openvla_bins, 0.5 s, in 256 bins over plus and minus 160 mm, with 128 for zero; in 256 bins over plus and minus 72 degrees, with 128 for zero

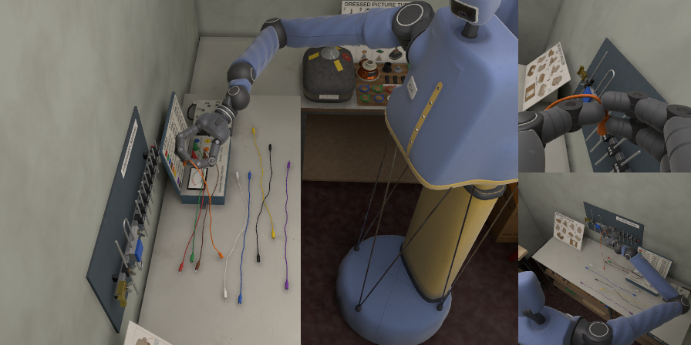R -217 -32 1576, -57 76 -31, -78 -62 -8, 0, tips 0 -11 160, 15 5 159, -15 12 161. Base. Camera 2503, -2 -64 -77

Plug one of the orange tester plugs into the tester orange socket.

128 105 229 113 144 123 0 128 128 128 128 128 128 128 128 128 128 128 128
